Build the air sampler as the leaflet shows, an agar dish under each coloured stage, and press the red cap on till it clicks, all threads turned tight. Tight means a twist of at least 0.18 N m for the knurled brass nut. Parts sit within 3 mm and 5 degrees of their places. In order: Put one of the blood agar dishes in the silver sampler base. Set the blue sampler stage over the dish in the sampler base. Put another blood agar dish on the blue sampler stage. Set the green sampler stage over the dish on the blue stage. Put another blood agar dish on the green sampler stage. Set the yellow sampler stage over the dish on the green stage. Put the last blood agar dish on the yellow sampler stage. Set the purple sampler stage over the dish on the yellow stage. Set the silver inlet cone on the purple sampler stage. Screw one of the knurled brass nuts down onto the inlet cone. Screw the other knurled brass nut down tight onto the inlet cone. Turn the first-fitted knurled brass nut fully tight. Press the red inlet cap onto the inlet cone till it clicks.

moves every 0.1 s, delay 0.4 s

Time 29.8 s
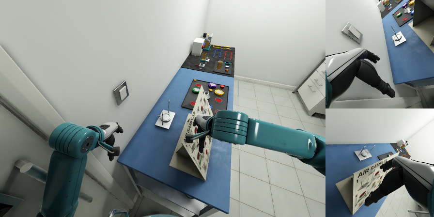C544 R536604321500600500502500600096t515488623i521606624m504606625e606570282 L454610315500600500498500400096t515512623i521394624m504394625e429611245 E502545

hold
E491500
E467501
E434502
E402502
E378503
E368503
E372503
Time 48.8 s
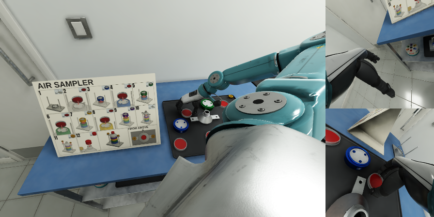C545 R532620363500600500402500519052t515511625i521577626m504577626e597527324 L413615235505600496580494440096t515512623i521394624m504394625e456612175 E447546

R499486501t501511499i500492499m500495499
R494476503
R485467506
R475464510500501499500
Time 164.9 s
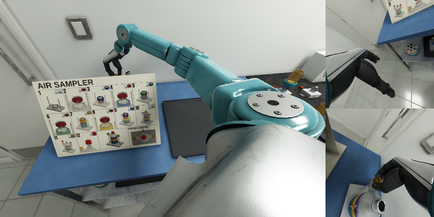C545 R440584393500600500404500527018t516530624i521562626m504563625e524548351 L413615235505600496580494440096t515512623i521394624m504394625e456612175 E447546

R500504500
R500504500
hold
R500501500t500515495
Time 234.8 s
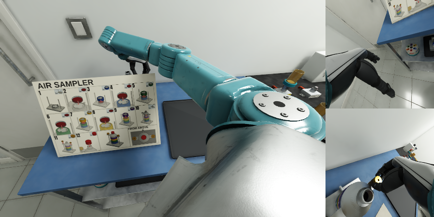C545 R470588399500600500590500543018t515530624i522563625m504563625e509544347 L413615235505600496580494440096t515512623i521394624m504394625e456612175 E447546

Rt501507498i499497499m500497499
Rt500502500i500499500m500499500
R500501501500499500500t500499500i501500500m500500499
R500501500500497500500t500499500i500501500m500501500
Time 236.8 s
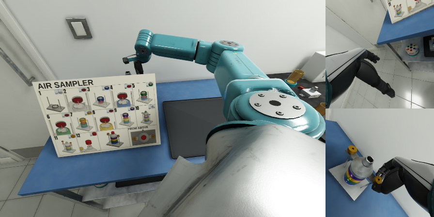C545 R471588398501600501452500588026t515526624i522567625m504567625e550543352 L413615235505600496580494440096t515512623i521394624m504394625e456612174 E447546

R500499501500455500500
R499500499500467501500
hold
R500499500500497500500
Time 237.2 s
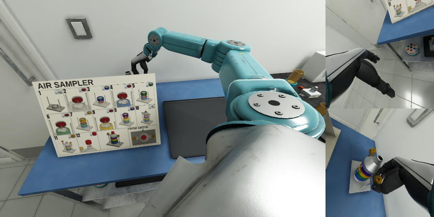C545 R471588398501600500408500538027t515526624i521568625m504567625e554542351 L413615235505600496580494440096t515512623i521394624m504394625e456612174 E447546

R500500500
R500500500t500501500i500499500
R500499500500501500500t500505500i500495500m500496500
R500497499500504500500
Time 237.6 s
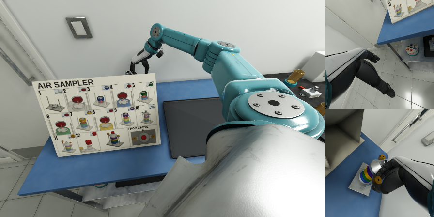C545 R471588398499600500400499501027t515526624i521567625m504567625e547544353 L413615235505600496580494440096t515512623i521394624m504394625e456612175 E447546

R499498499500510499500t500505500i500497500m500496500
R499499500500518499500t501501499m500501500
R500499500500529500500t501507498i500495499m500499500
R499499500500538500500t502513496i500491497m500497498
R499500500500544500500t502516495i499489496m500495498
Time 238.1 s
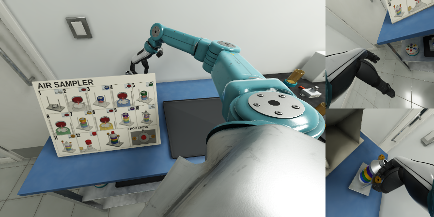C545 R471587398500600500400500504021t515529625i521565626m504565625e548543353 L413615235505600496580494440096t515512623i521394624m504394625e456612175 E447546

R499500500500546501500
R499499501500546501500e492496502
R499499502500548500500m501496499
R499499502501550500500
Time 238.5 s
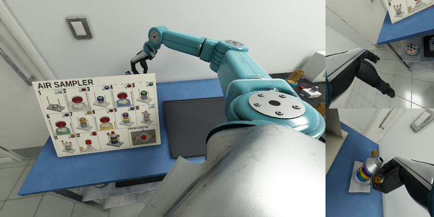C545 R471587398501600500409501542019t514530624i521564626m504564625e554542352 L413615235505600496580494440096t515512623i521394624m504394625e456612175 E447546

R499499502501551500500
R499499502500550501500
R500499502500550500500e453499500
R500499502500550500500
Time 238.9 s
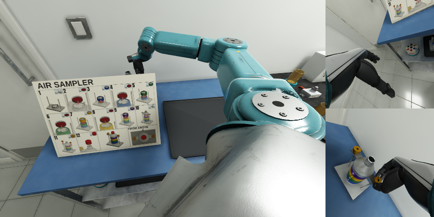C545 R470587398501600499456501590018t514530624i521564625m504564625e550541352 L413615235505600496580494440096t515512623i521394624m504394625e456612175 E447546

R500499502500551500500
R501499502500548500500t504516496
R501499501500542499500
R500499501500537499500
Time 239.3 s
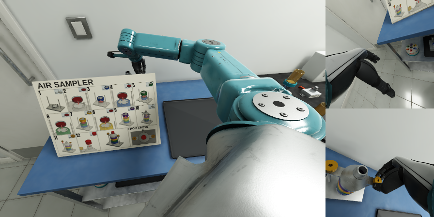C545 R470587399500600500528501596019t514530624i521563625m504563625e534542353 L413615235505600496580494440096t515512623i521394624m504394625e456612175 E447546

R501499501500529500500
R501499500500515500500
hold
hold
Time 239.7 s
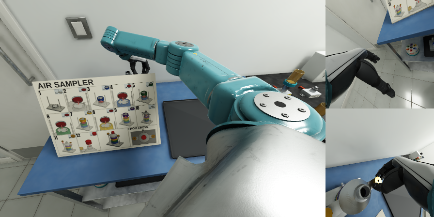C545 R470587399500600500582500557019t514530624i521563625m504563625e513543349 L413615235505600496580494440096t515512623i521394624m504394625e456612175 E447546

hold
R500499501500499500500t502509498i500495499m500498499
R500499501500496500500t500501500i500499500m500499500
R500499501500488500500t500499500i500501500m500501500
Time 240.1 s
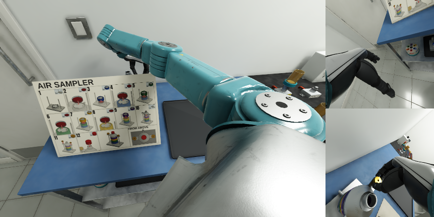C545 R471587399500600500594500533018t514530624i521563625m504564625e502541344 L413615235505600496580494440096t515512623i521394624m504394625e456612174 E447546

R500500500500478500500t500499500i500501500m500502500e534502513
R500500500500465501500t500498500i500502500m500502500
R500501499499455500500i500503500m500502500
R500501498499451500500t500498500i500502500
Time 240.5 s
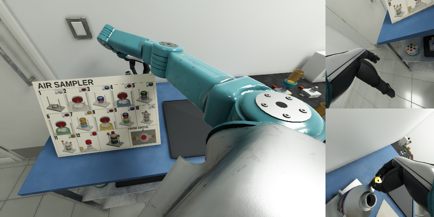C545 R470587399500600500593500537020t514529625i521564625m504564625e503541345 L413615235505600496580494440096t515512623i521394624m504394625e456612175 E447546

R500500498500450500500
R500500499500450500500e550496504
R500500499499450500500
R500500499499450501500t501500500i500501500
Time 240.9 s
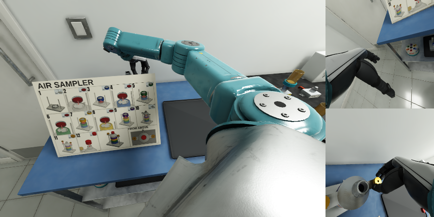C545 R470587399501600500560500580025t514526625i521566625m504567625e520543351 L413615235505600496580494440096t515512623i521394624m504394625e456612174 E447546

R500500499499450501500
R501500499499451501500m500501500
R501500500499451501500
R501499501500452501500
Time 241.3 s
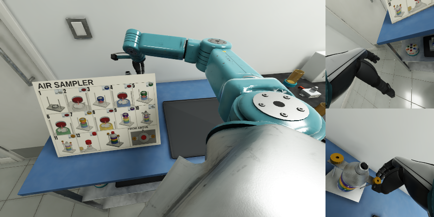C545 R470587399501600500490500599027t514525625i521567625m504567625e541542353 L413615235505600496580494440096t515512623i521394624m504394625e456612175 E447546

R500499501500454501500
R500500501500455500500
R501500500500455500500e479502504
R500499500500466501500
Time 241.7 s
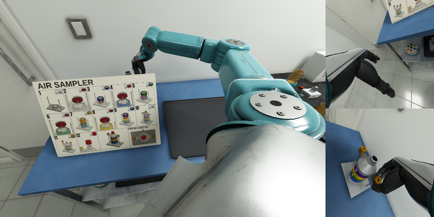C545 R471588398501600500426501567028t515526625i521568625m504568625e554542352 L413615235505600496580494440096t515512623i521394624m504394625e456612174 E447546

R499499500500483501500
hold
hold
Rt500502500m500499500
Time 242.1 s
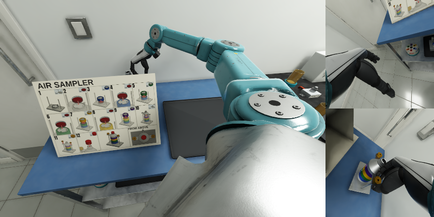C545 R471587398500600500400500510028t515526625i521568625m504568625e550543352 L413615235505600496580494440096t515512623i521394624m504394625e456612174 E447546

R500500500500502500500t500506500i500495500m500495500
R500500500500505500500t500506500
R500501500500513500500t500501500i500495500m500495500
R500501500500521500500t500504498i500498499m500499499
R500501500500532499500t501511497i500496498m500498499
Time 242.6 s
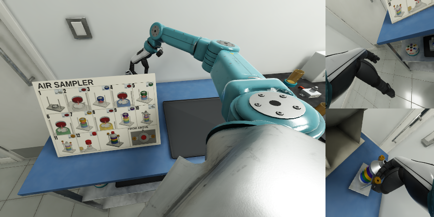C545 R471587398500600500400500501027t515526625i521568625m504568625e547543353 L413615235505600496580494440096t515512623i521394624m504394625e456612174 E447546

R500500500500541499500t502517495i500493497m500497498
R499500501500545500500t502517495i499491497m500495498
R499500501500545501500
R499500501501547501500t502515496e488496503
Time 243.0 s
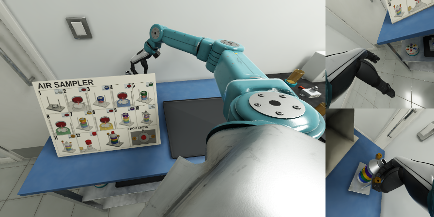C545 R471587398500600500402500519021t514528625i521563625m504564625e551543352 L413615235505600496580494440096t515512623i521394624m504394625e456612175 E447546

R499500502501549500500
R499499502500550500500
R499500502500550500500
R500500502500551500500
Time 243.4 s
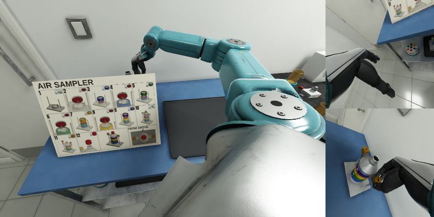C545 R471587398501600499431501573018t514531624i521564625m504564625e554542352 L413615235505600496580494440096t515512623i521394624m504394625e456612175 E447546

R500499502501551500500
R500499502501550500500e451500495
R501500502500550500500
R501500502500546500500
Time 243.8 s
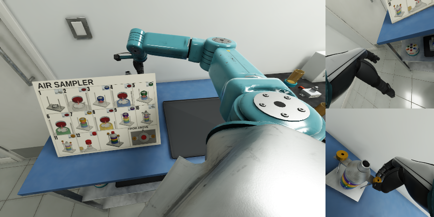C545 R470587398500600500497500600018t514530624i521563625m503564625e542541353 L413615235505600496580494440096t515512623i521394624m504394625e456612175 E447546

R501500501500540500500
R501499501500535500500
R501499501500524500500
hold
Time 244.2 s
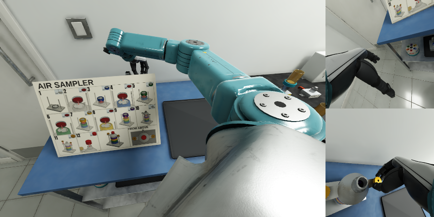C545 R470588399500600500565500576018t514530624i521563625m503563625e521542351 L413615235505600496580494440096t515512623i521394624m504394625e456612174 E447546

R501499500501502499500t504516495
hold
R501500500500500500500t503514496i500493498m501496499
R501500501500499500500t501506498i500497499m500498499
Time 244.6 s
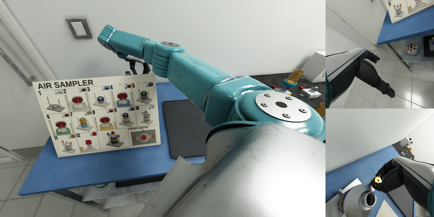C545 R470588399500600500594501535018t514530624i521563625m503564625e503541345 L413615235505600496580494440096t515512623i521394624m504394625e456612174 E447546

R501499501500498500500t499500500i499500500m500501500
R500499501500491500500t499499500i500501500
R500500500500481500500t500499500i500502500m500502500
R500500500500468500500t500499500i500502500m500502500e541500517
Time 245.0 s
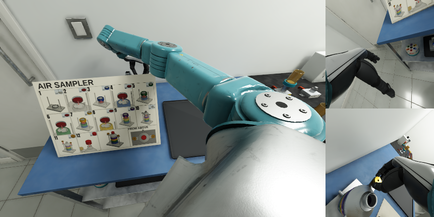C545 R470588399500600500594500533018t515530624i521563625m504564625e503541344 L413615235505600496580494440096t515512623i521394624m504394625e456612174 E447546

R500500499499458500500t500498500i500502500m500503500
R500501498499452500500i500500499m500502500
R500501498499450500500i500499500
R500500498499450500500t500499500i500500501
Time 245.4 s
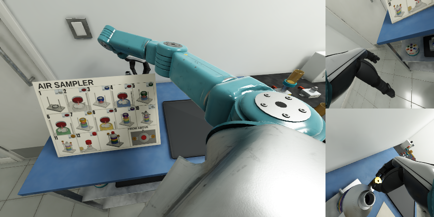C545 R470587400500600501589500546022t514528625i521564625m503565625e508542347 L413615235505600496580494440096t515512623i521394624m504394625e456612174 E447546

R499500499499450501500i500500501
R500500499499450501500i500501500e544495499
R501500499500450501500i500501500
R500500499500450501500i500502500
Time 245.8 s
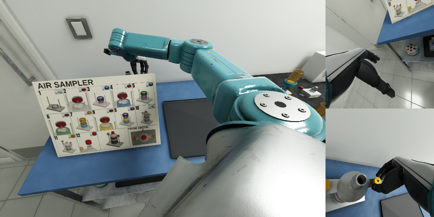C545 R470587399501600500541499591026t515526625i521565624m503568625e530542353 L413615235505600496580494440096t515512623i521394624m504394625e456612174 E447546

R500500499499450500500
R501499501499452500500t501500500
R501499501500454501500m501500500
R501500501500454501500
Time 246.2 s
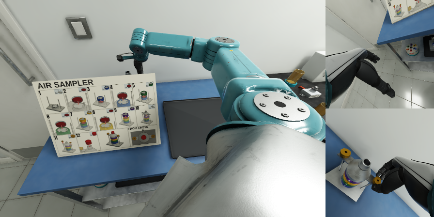C545 R470587398501600500469500595027t514525625i521566625m503568625e548541353 L413615235505600496580494440096t515512623i521394624m504394625e456612174 E447546

R501500501500454501500
R500500500500461501500
R499500499500478501500
hold
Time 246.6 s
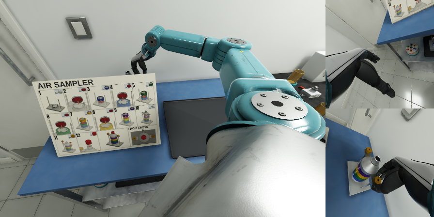C545 R471587398501600500414501551028t515525625i521568625m504568625e554541352 L413615235505600496580494440096t515512623i521394624m504394625e456612175 E447546

hold
hold
R500500501500502499500t500506500i500496500m500496500
R500500501500505499500
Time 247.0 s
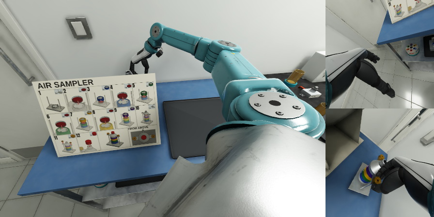C545 R471587398499600500400499502028t515525625i521568625m504568625e547543353 L413615235505600496580494440096t515512623i521394624m504394625e456612174 E447546

R500500500500513500500t500506500i500495500m500495500
R500500500500521500500t500502499i501500500m499500500
R500501500500532500500t501508498i500497499m500499499e517493498
R499501500500541500500t502514496i500493498m500497499
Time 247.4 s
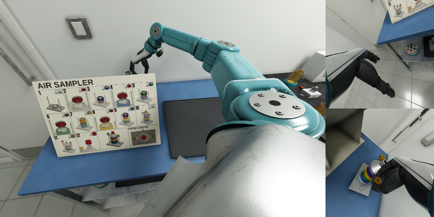C545 R471587398500600500400500502025t515527625i521567625m504567625e547543353 L413615235505600496580494440096t515512623i521394624m504394625e456612174 E447546

R499500500500544500500t502517495i499490497m500495498
R498500500500545500500t502515495i499490497
R498500501500547500500t503515495i499489497m500494498
R498499502501549501500
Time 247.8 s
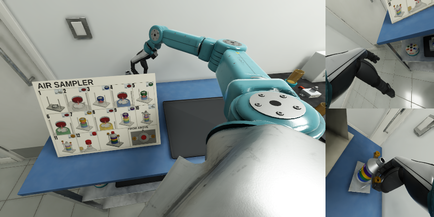C545 R471587398501600500405501532020t515530625i521565625m504565625e553542352 L413615235505600496580494440096t515512623i521394624m504394625e456612175 E447546

R499499502501550501500
R499499502500551500500e460498504
R499499502500551500500
R500499502501551500500
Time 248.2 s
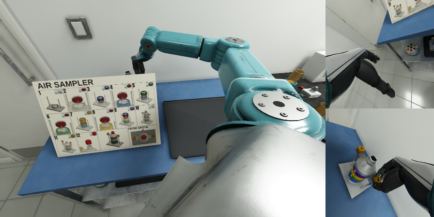C545 R471588398501600499445501583018t514531624i521564625m504564625e552541352 L413615235505600496580494440096t515512623i521394624m504394625e456612175 E447546

R500499502500551500500
R500499502500551499500
R500499501500546499500t503518495i499492497m501497499
R500499501500540500500
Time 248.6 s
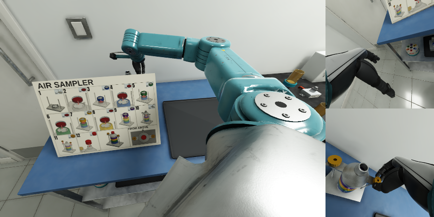C545 R470588399500600500515500599018t515530624i521563625m503563625e537541353 L413615235505600496580494440096t515512623i521394624m504394625e456612175 E447546

R501499501500536500500
R501499501499525500500
R501500500499511500500
R501499500500503500500t505517495m500495498
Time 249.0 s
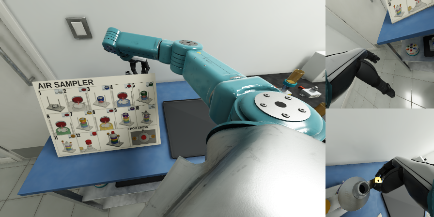C545 R470587399500600500576500565018t514530624i521563625m504563625e516542350 L413615235505600496580494440096t515512623i521394624m504394625e456612175 E447546

hold
Rt505515496
R501500501499499500500t502507498i500496499m500498499
R501500501499498500500t499500500i500501500m500501500
